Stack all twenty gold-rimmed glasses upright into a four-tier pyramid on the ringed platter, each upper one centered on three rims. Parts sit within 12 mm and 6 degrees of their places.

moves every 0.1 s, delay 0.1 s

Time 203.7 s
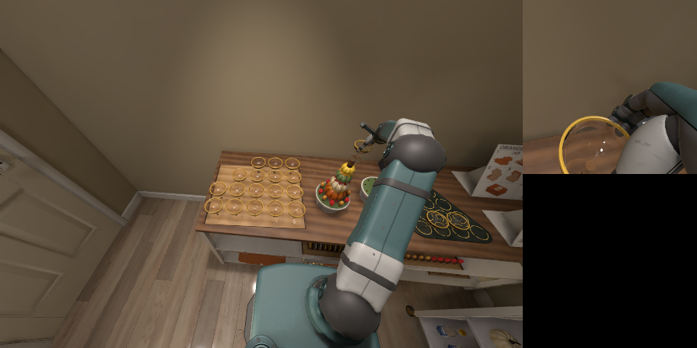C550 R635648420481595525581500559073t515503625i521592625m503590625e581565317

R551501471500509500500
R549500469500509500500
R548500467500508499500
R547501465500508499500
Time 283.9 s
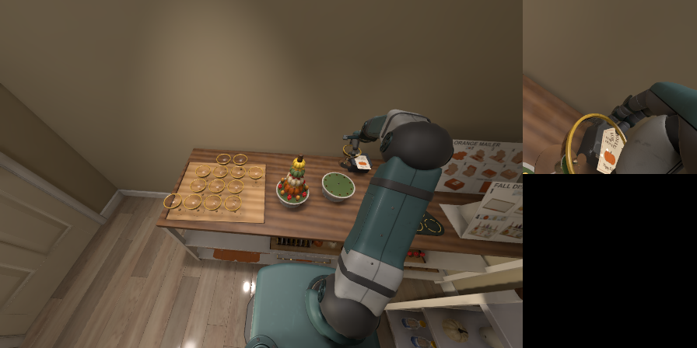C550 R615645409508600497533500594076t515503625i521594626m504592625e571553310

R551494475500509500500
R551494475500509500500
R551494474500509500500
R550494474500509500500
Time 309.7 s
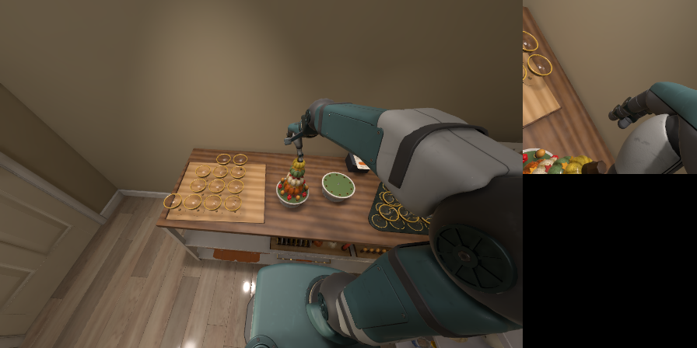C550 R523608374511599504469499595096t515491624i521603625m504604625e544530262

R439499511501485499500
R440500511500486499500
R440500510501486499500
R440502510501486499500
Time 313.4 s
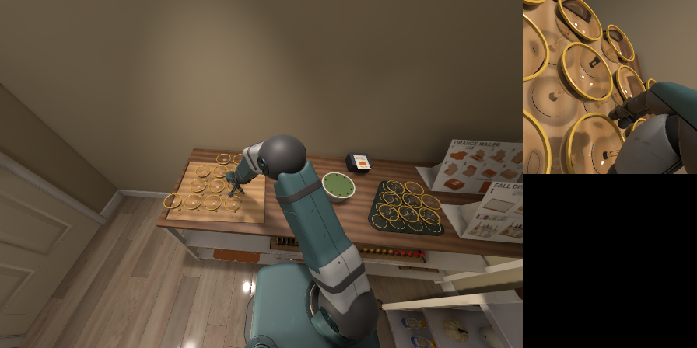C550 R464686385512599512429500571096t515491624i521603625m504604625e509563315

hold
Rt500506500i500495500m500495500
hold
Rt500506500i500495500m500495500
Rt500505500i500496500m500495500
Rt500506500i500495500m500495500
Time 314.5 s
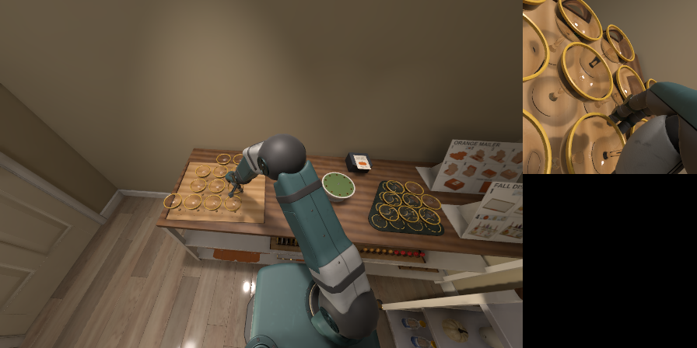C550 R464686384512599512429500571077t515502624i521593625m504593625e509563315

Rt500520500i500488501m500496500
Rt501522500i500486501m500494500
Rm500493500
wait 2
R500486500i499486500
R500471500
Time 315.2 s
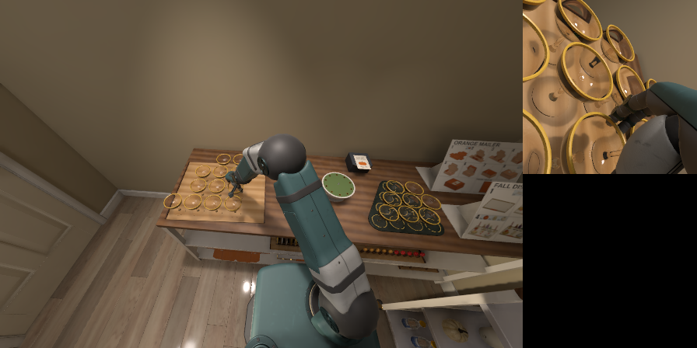C550 R464685384512599512429500571075t515503624i522593626m504593625e509562314

R501457499
R502448500
R505445504500501500500
R511448509500503500500
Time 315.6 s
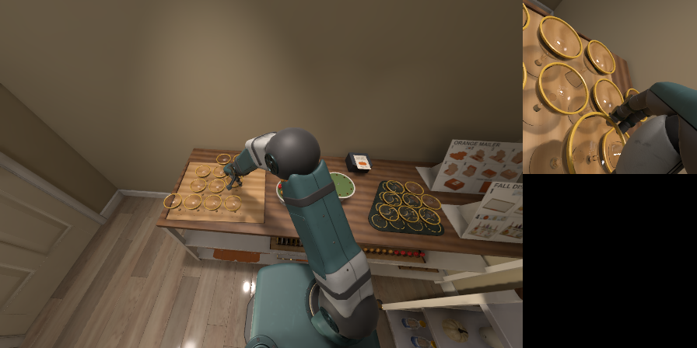C550 R464666385512598512430500571075t515503624i521592625m504593625e515551305

R521455518500505500500
R530465526500507500500
R537479532500509500500
R541490535500509500500
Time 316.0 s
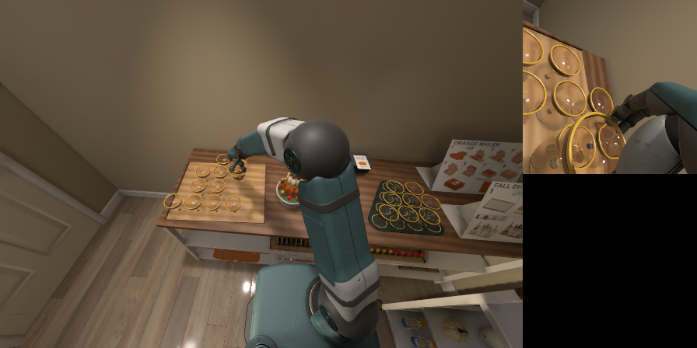C550 R476648395513599511437500578075t515503624i521592625m504593625e522547303

R543496536500509500500
R544497537500509500500
R545498536500509500500
R545498536500509500500
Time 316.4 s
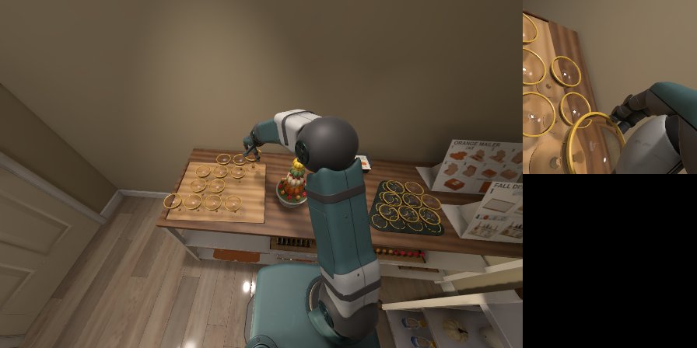C550 R492646409515599509447500585075t515503624i521592625m504593625e528550310

R546497534501509500500
R547497532501509500500
R549497528500509500500
R551497525500509500500
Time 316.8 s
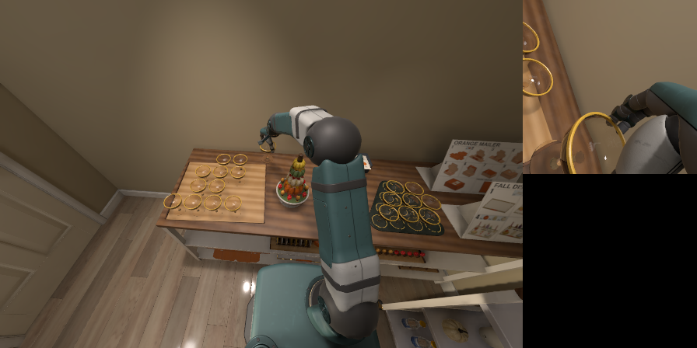C550 R511646423516599507460500591075t515503624i521592625m504593625e534555318

R553497520501509500500
R555496516501509500500
R556496511500508499500
R556496507500508499500
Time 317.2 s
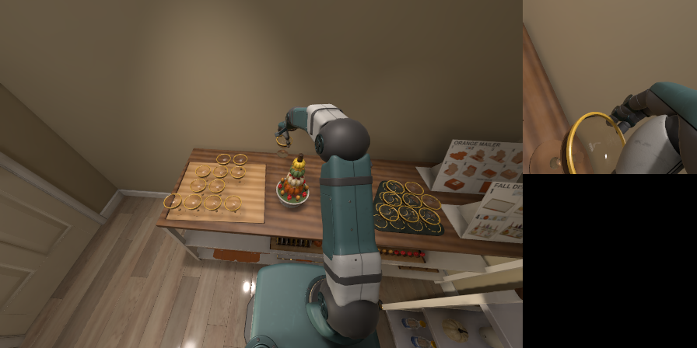C550 R533644432516599505472500596075t515503624i521592625m504593625e542558321

R557497502501509500500
R557497498501509500500
R557496495500509500500
R556496492500509500500
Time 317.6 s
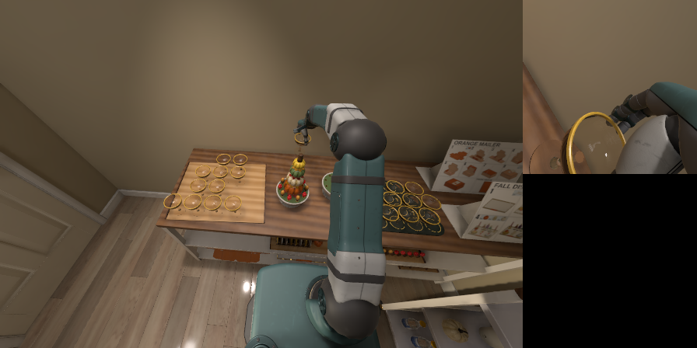C550 R557643432517598503485500599075t515503624i521592625m504593625e551558321

R555497489500509500500
R555497486500509500500
R555496483500509500500
R554496481500509500500
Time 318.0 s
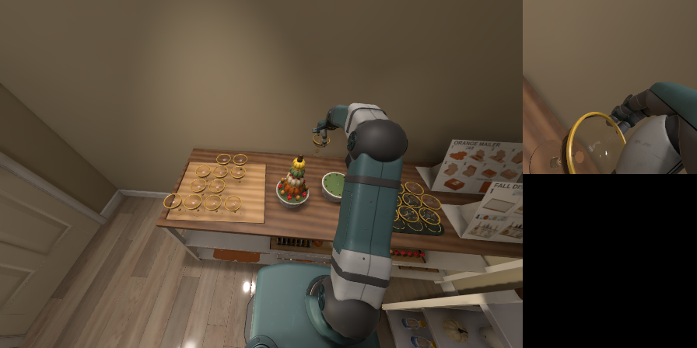C550 R581642427517599500499500600075t515503624i521592625m504593625e559556318

R553497479500509500500
R552497478500509500500
R552497476500509500500
R551497474500509500500
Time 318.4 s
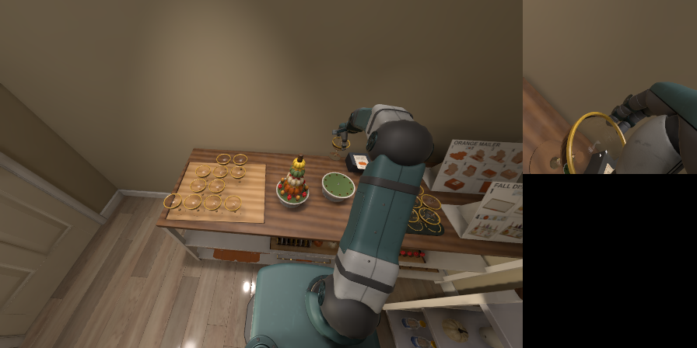C550 R603641419517599498513500599075t515503624i521592625m504593625e567554313

R550497473500509500500
R550497472500509500500
R549496471500509500500
R549496470500509500500
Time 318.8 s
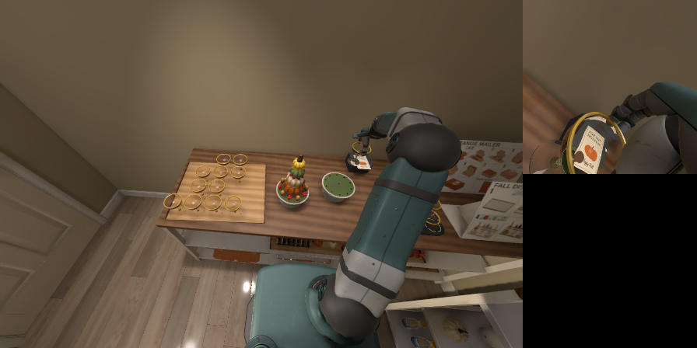C550 R624640407516599496527500596075t515503624i521592625m504593625e573553308

R548497469500509500500
R547498468500509500500
R547497468500509500500
R547497467500509500500
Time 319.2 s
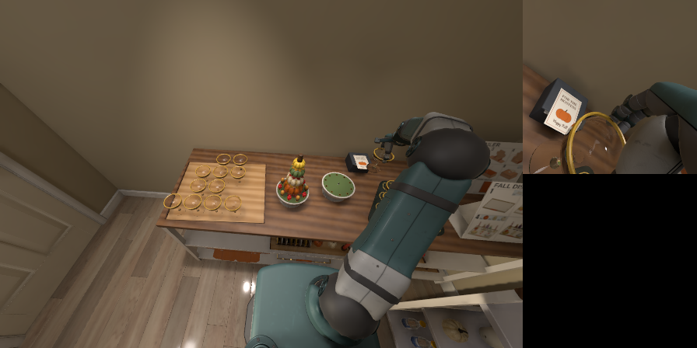C550 R644639394516599493540500592075t515503624i521592625m504593625e580553304

R547497466500509500500
R546498466500509500500
R546497466500509500500
R546497466500509499500
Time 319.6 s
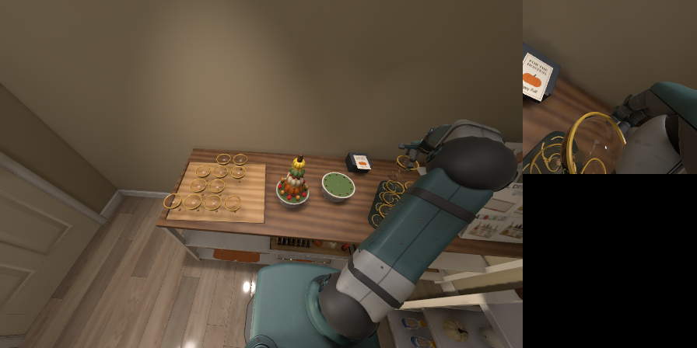C550 R664638381514599491553500585075t515503624i521592625m504593625e587554299

R546497466500509499500
R545497466500508500500
R546497466500508500500
R546498466500508500500
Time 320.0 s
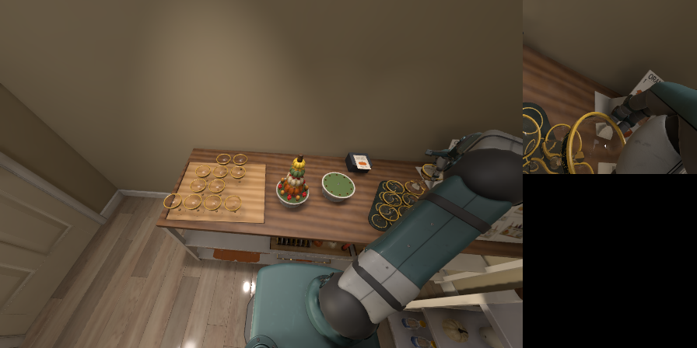C550 R683636367513599489563500577075t515503624i521592625m504593625e596558296

R545497466500508500500
R545498466500508500500
R543506467500508499500
R540517469500507499500
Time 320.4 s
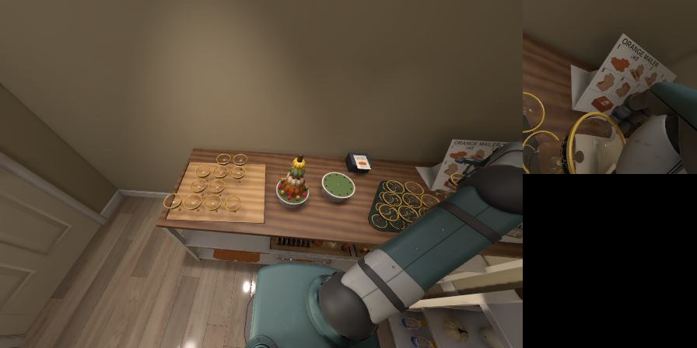C550 R703636353511599487573501569075t515503624i521592625m504593625e605566292

R532531476500505499500
R522544483500503500500
R513551490500502500500
R506553495
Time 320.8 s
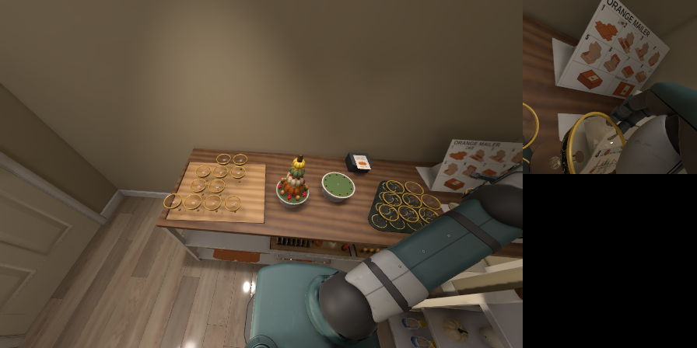C550 R715651344510599486577501563075t515503624i521592625m504593625e614578292

R502554497
R500552499
R500542500
R500529500
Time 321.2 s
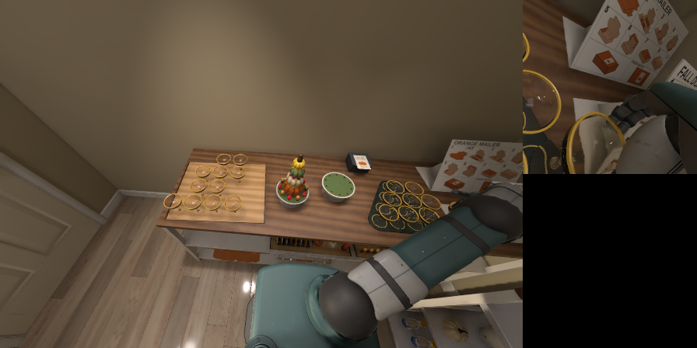C550 R716674343510598486578501563075t515503624i521592625m504593625e618589293

R500515500
hold
hold
hold
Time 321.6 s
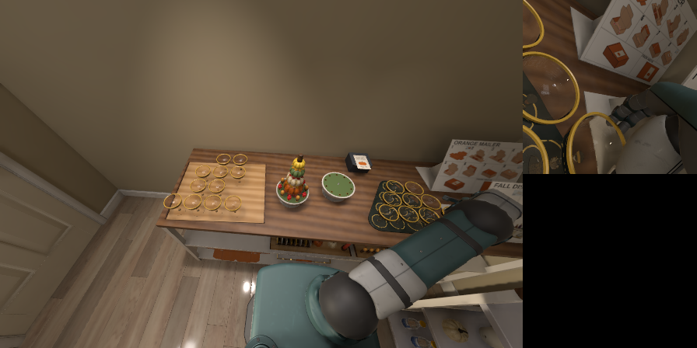C550 R716680343511598486578500563075t515503624i521592625m504593625e618591293

hold
hold
R499499499
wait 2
Rt502520500i498486501m501493500
hold
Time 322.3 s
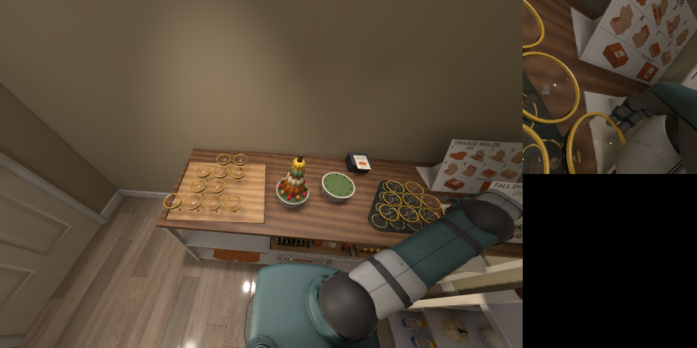C550 R716680343511598486578500563075t515503624i521592625m504593625e618591293

R500500500
R500506500
R500512500
R500514500
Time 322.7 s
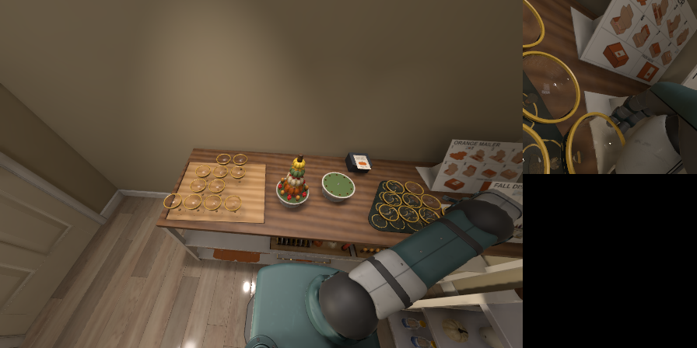C550 R716682343511598486578500563075t516503625i520592626m504593625e619592294

R500511500
R499506500
hold
R500501500500500500500
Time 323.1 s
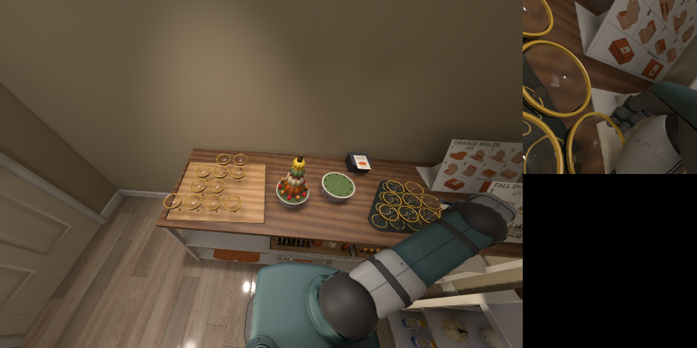C550 R716685343511598486578500563075t516503625i520592626m504593625e619594294

hold
Rt500516500i500490501m501495500
Rt500505500i500497500m500498500
Rt500499500i500501500m500501500
Rt500497500i500503500m500503500
Rt500495500i500505500m500505500
Rt500489500i500508500m500511500
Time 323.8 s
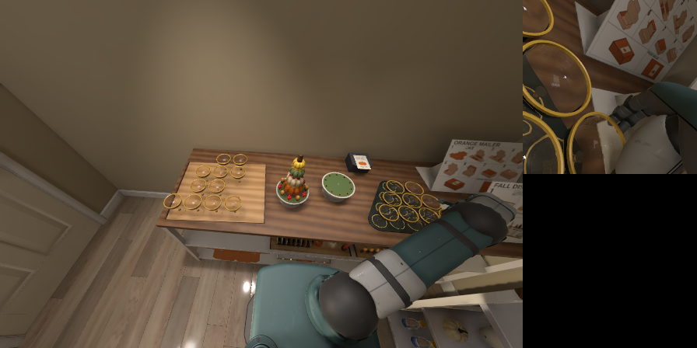C550 R716686343511598486578500563081t516499624i520596626m504595626e619594294

R500500500i500505500m500508500
Rt500494499i500504499
hold
Ri501502500
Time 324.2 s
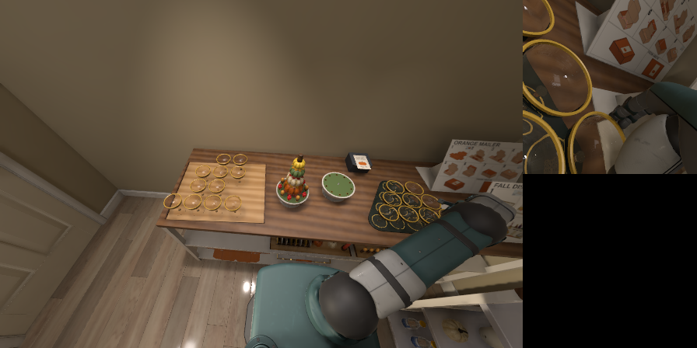C550 R716686343511598486578500563096t516490624i520602625m504603626e619594294

hold
hold
R500486500
R500470500
R499456500
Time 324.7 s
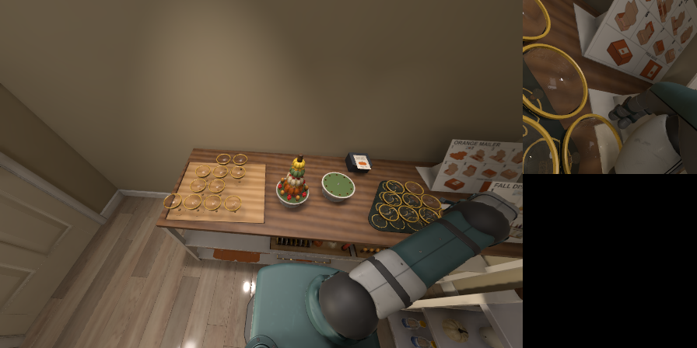C550 R716680343511598486578500563096t516490624i521603625m504603626e618590293

R499448500
R500444500
R500444500
R500443500
